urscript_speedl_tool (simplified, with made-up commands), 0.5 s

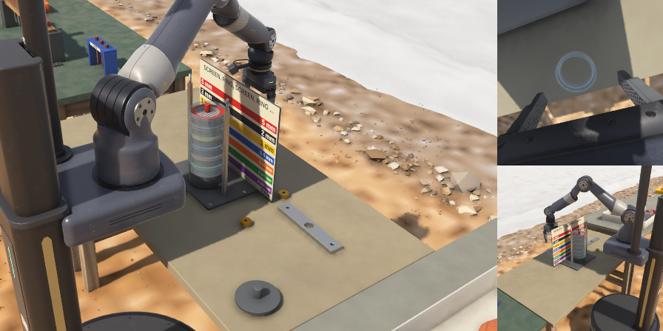R 67 817 1642, 0 100 1, -58 0 81, 110. Base. Camera 975, 3 53 85, 100 -5 0

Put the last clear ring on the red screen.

speedl(in_tool([-0.029, -0.030, 0.155, 0.00, 0.00, 0.00]), a=5)
rq_move(0)
set_base([0.000, 0.000, 0.000])
